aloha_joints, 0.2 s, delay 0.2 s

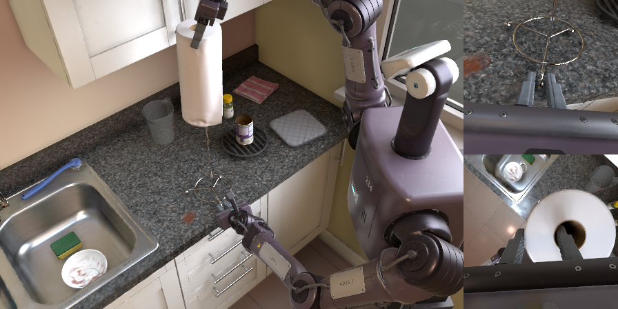R joints 169 -4 132 75 75 63 39, 491 -385 634, 39 -1 -92, -12 -99 -4, 45. L joints 40 -11 -85 52 -5 -11 -137, 461 -331 18, 36 -79 -50, -91 -42 0, 16. Torso joints 890. Camera 445 674 1235, -2 -72 -69, -100 7 -4
[0.690, -0.198, -1.487, 0.904, -0.096, -0.200, -2.392, 0.14, 2.951, -0.068, 2.308, 1.311, 1.303, 1.099, 0.684, 0.41, 0.890]

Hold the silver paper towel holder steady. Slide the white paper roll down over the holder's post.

[0.690, -0.198, -1.487, 0.905, -0.095, -0.201, -2.392, 0.12, 2.906, -0.153, 2.231, 1.410, 1.279, 1.006, 0.594, 0.38, 0.890]
